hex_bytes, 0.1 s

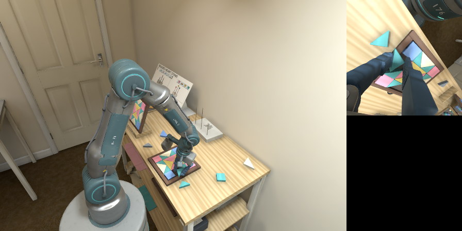R 9 779 691, -22 97 12, -84 -25 49, 28. Base. Camera 840, -1 55 84, 100 1 0

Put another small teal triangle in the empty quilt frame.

7D385984F80283470BC0B800800800
